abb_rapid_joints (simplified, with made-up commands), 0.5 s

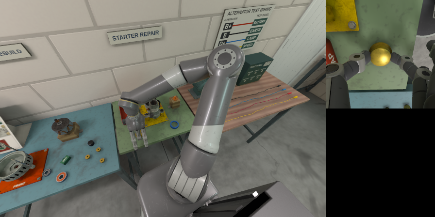R joints 57 47 85 134 -78 69 -121, 421 82 35, 0 0 -100, -98 20 0, 34, tips 0 -30 175, 30 95 176, 0 28 178, -30 97 176. Torso joints 705. Camera 9 122 721, 58 -29 -76, -45 -89 0
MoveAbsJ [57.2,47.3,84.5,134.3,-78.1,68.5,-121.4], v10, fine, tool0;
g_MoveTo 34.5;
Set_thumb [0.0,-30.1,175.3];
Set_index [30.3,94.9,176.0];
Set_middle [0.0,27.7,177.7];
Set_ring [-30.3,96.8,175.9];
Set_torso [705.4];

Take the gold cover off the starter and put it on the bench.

MoveAbsJ [57.1,47.2,84.5,134.2,-78.0,68.5,-121.4], v10, fine, tool0;
g_MoveTo 40.0;
Set_thumb [0.0,-33.5,175.5];
Set_index [30.3,94.5,176.1];
Set_middle [0.0,30.9,177.7];
Set_ring [-30.3,96.4,176.1];
